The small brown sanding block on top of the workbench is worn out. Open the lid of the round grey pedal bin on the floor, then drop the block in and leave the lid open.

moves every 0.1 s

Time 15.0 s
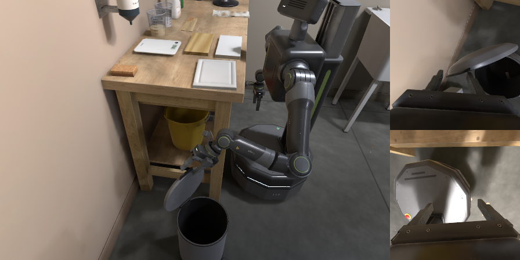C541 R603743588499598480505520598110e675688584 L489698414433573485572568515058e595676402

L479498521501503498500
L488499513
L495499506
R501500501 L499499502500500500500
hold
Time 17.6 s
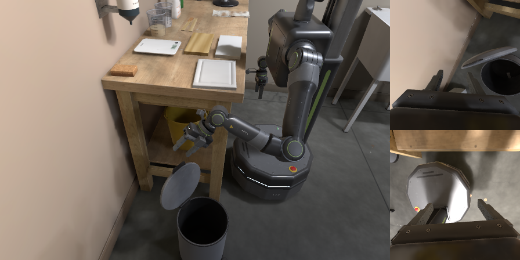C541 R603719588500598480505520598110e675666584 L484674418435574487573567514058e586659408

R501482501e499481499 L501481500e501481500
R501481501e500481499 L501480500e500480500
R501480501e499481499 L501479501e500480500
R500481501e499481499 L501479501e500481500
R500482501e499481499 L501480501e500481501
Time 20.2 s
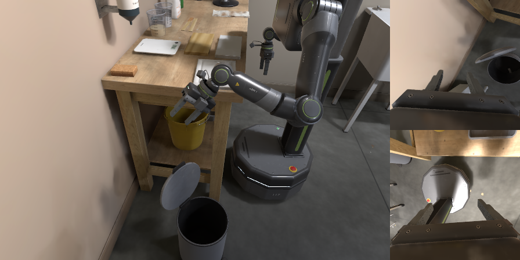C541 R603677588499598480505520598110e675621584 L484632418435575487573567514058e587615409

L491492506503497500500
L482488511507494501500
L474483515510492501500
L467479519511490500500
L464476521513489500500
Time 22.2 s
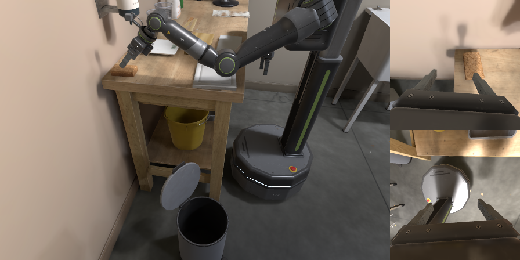C541 R603677588499598480505520598110e675621584 L429610484435575506520509597089e529602470

L499508540508493501500
L500506528506495500500
L501504516504497500500
L501501507
hold
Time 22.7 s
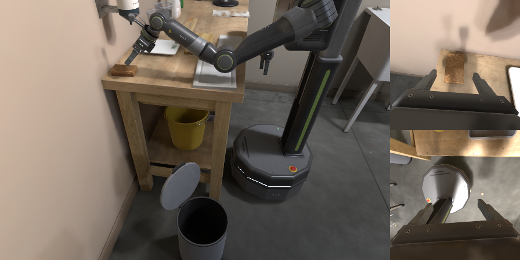C541 R603677588499598480505520598110e675621584 L429613498434574508511500599089e530604479

hold
hold
hold
L499504499
L495509500
L491515500
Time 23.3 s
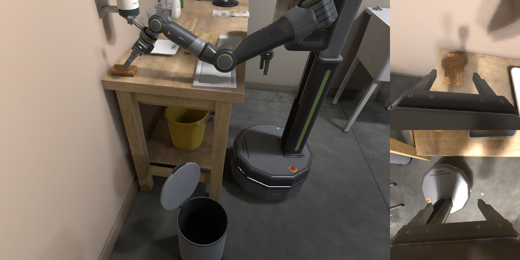C541 R603677588499598480505520598110e675621584 L427616498434574508512500599089e529603479

L488519501
L487521501
L487520501500500501460
L490516500500500501460
L495510500500500500460
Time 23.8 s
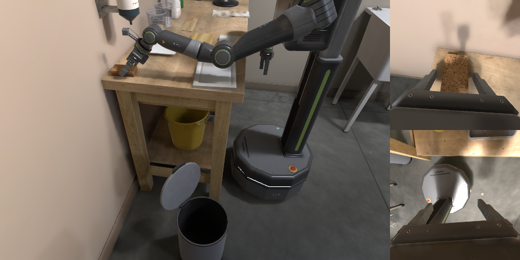C541 R603677588499598480505520598110e675621584 L420627499433574508512500599089e527600480

L499504500
hold
L501499499500500500460
L501499499500500500460
L501499500500499501490
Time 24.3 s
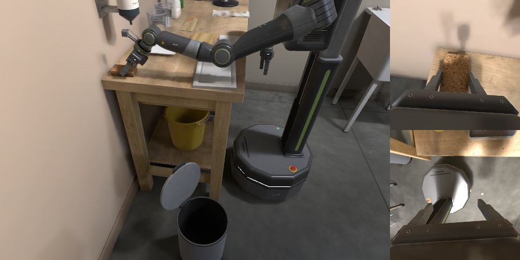C541 R603677588499598480505520598110e675621584 L419628498433574508512500599061e527599481

L501499500500499501490
L501499500500500500490
hold
hold
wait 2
L502493498
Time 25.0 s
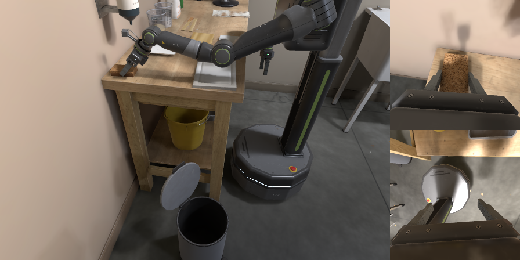C541 R603677588499598480505520598110e675621584 L419628499433574508511500599061e527599481

L504486495
L507476489
L510471482499500499500
L512477472498499497500
L514488462498498496500
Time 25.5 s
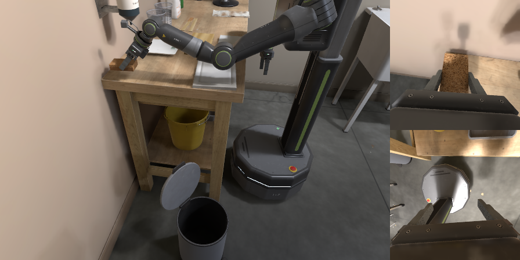C541 R603677588499598480505520598110e675621584 L423617490435575506511501599061e527599475

L516500454498498495500
L518507449497498494500
L518508447497498493500
L518508447497498493500
L519509448496498493500
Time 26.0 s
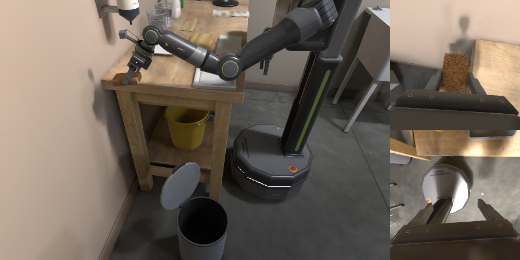C541 R603677588499598480505520598110e675621584 L431619465443582500507505600061e530602458

L518508449496498494500
L518508448497497494500
L518508448497497493500
L519509448496498493500
L519508448496498493500
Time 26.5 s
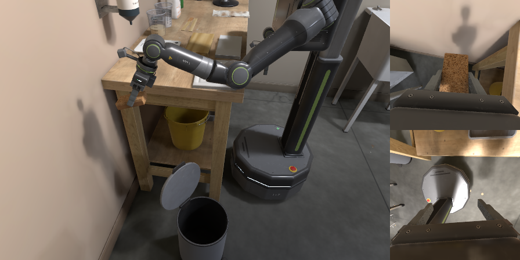C541 R603677588499598480505520598110e675621584 L442625433455589492504511599061e535601442

L519508448497497494500
L519509449497497494500
L520512451496498494500
L522515453496498494500
L524521456497498494500
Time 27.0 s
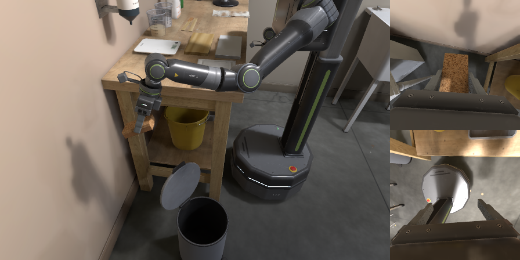C541 R603677588499598480505520598110e675621584 L451631408465593485502516599061e540597429

L526525460497498494500
L528530466497498495500
L530535472497498496500
L530540480498499497500
L529542488499499498500
